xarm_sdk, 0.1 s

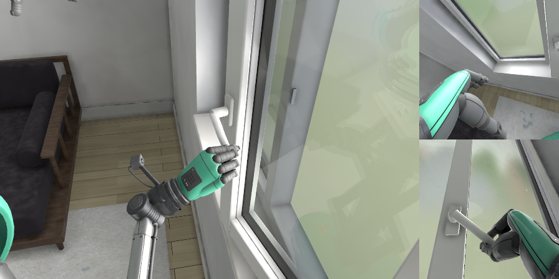R 482 -395 1268, 95 -29 -9, -6 -47 88, 0, tips 19 35 124, 18 45 123, 6 45 63, -10 43 56, -22 41 51. L 366 -39 1532, 0 0 -100, -100 0 0, 96, tips 15 12 123, 21 -106 124, 4 -106 125, -13 -107 122, -28 -104 102. Camera 10 -645 1704, 66 44 -61, 56 -83 1
right.set_servo_cartesian([481.6, -395.1, 1268.0, 95.8, -28.1, 70.6])
right.set_gripper_position(0)
right.move_thumb(18.8, 35.0, 124.1)
right.move_index(17.7, 45.4, 123.4)
right.move_middle(6.2, 44.8, 62.7)
right.move_ring(-10.4, 43.0, 55.7)
right.move_little(-22.0, 41.2, 50.6)
left.set_servo_cartesian([366.1, -38.7, 1532.3, 179.8, -0.1, -89.9])
left.set_gripper_position(850)
left.move_thumb(15.0, 12.0, 123.1)
left.move_index(21.1, -105.6, 124.2)
left.move_middle(3.9, -106.2, 125.3)
left.move_ring(-12.6, -106.9, 121.5)
left.move_little(-28.2, -104.4, 102.2)

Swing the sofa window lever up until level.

right.set_servo_cartesian([474.5, -402.9, 1293.8, 96.8, -18.2, 70.3])
right.move_thumb(20.7, 77.1, 101.4)
right.move_index(25.3, 11.7, 100.0)
right.move_middle(6.2, 44.4, 62.8)
right.move_ring(-10.6, 43.3, 55.5)
right.move_little(-21.3, 40.7, 51.0)
left.set_servo_cartesian([362.9, -39.5, 1532.9, 180.0, 0.0, -89.9])
